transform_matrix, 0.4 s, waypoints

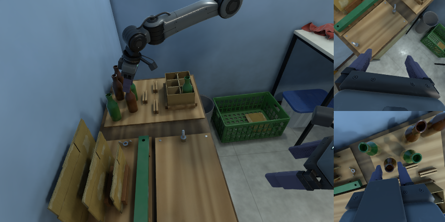R 555 -459 141, 25 -20 -95, -63 -78 0, 45. L 446 144 214, 10 -55 -83, -99 -10 -5, 94. Base. Camera 759 192 593, -37 -63 -68, -83 56 -7
right matrix: 0.739 -0.626 0.250 0.555 -0.594 -0.780 -0.195 -0.459 0.317 -0.004 -0.948 0.141; gripper: 0.045
left matrix: 0.052 -0.994 0.098 0.446 -0.828 -0.098 -0.552 0.144 0.558 -0.052 -0.828 0.214; gripper: 0.094
base: 0.000 0.000 0.000

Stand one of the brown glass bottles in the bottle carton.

right matrix: 0.739 -0.626 0.249 0.558 -0.592 -0.780 -0.203 -0.462 0.322 0.003 -0.947 0.119; gripper: 0.005
